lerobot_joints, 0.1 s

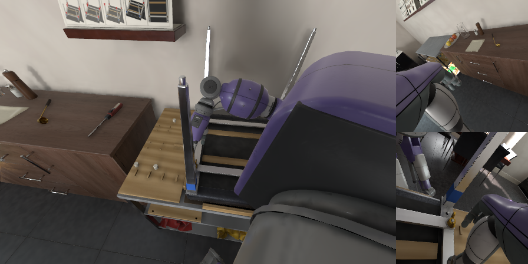R joints 30 67 0 113 104 -89 -73, 352 -301 132, 0 0 -100, -13 99 0, 38, tips 15 10 124, 15 83 126, 6 43 74, -10 40 66. L joints 26 125 38 76 117 -90 8, 434 407 592, 0 0 -100, -100 0 0, 96, tips 15 12 123, 21 -106 124, 4 -106 125, -13 -107 122. Torso joints 395. Base. Head -50 45. Camera 150 -62 534, 45 -54 -71, -77 -64 0
{"right_j1.pos": 29.7, "right_j2.pos": 66.6, "right_j3.pos": 0.1, "right_j4.pos": 112.6, "right_j5.pos": 104.1, "right_j6.pos": -89.4, "right_j7.pos": -73.5, "right_grip.pos": 40, "right_thumb_x.pos": 15.1, "right_thumb_y.pos": 10.0, "right_thumb_z.pos": 124.3, "right_index_x.pos": 15.1, "right_index_y.pos": 83.0, "right_index_z.pos": 125.7, "right_middle_x.pos": 6.2, "right_middle_y.pos": 43.4, "right_middle_z.pos": 74.0, "right_ring_x.pos": -9.8, "right_ring_y.pos": 40.4, "right_ring_z.pos": 65.7, "left_j1.pos": 25.7, "left_j2.pos": 124.8, "left_j3.pos": 38.4, "left_j4.pos": 76.0, "left_j5.pos": 116.8, "left_j6.pos": -89.7, "left_j7.pos": 8.3, "left_grip.pos": 100, "left_thumb_x.pos": 15.0, "left_thumb_y.pos": 12.0, "left_thumb_z.pos": 123.1, "left_index_x.pos": 21.1, "left_index_y.pos": -105.7, "left_index_z.pos": 124.2, "left_middle_x.pos": 4.0, "left_middle_y.pos": -106.2, "left_middle_z.pos": 125.3, "left_ring_x.pos": -12.5, "left_ring_y.pos": -106.9, "left_ring_z.pos": 121.5, "t1.pos": 394.8, "forward.pos": 0.0, "left.pos": 0.0, "turn_left.pos": 0.0, "pan.pos": -49.9, "tilt.pos": 45.1}

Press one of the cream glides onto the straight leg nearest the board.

{"right_j1.pos": 28.5, "right_j2.pos": 65.9, "right_j3.pos": -0.1, "right_j4.pos": 111.8, "right_j5.pos": 103.3, "right_j6.pos": -88.7, "right_j7.pos": -74.5, "right_grip.pos": 40, "right_thumb_x.pos": 15.2, "right_thumb_y.pos": 10.7, "right_thumb_z.pos": 124.3, "right_index_x.pos": 15.2, "right_index_y.pos": 83.4, "right_index_z.pos": 125.3, "right_middle_x.pos": 6.0, "right_middle_y.pos": 43.1, "right_middle_z.pos": 73.9, "right_ring_x.pos": -9.8, "right_ring_y.pos": 40.2, "right_ring_z.pos": 65.0, "left_j1.pos": 25.7, "left_j2.pos": 124.8, "left_j3.pos": 38.4, "left_j4.pos": 76.0, "left_j5.pos": 116.8, "left_j6.pos": -89.7, "left_j7.pos": 8.3, "left_grip.pos": 100, "left_thumb_x.pos": 15.0, "left_thumb_y.pos": 12.0, "left_thumb_z.pos": 123.1, "left_index_x.pos": 21.1, "left_index_y.pos": -105.6, "left_index_z.pos": 124.2, "left_middle_x.pos": 4.0, "left_middle_y.pos": -106.2, "left_middle_z.pos": 125.3, "left_ring_x.pos": -12.5, "left_ring_y.pos": -106.9, "left_ring_z.pos": 121.5, "t1.pos": 394.7, "forward.pos": 0.0, "left.pos": 0.0, "turn_left.pos": 0.0, "pan.pos": -49.9, "tilt.pos": 45.1}
